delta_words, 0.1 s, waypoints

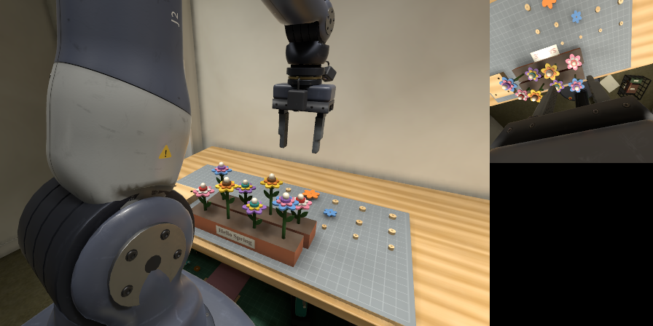R 113 164 485, 0 100 0, 86 0 -51, 60. Base. Camera 421, -1 39 92, 100 1 0

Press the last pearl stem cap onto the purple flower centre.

done
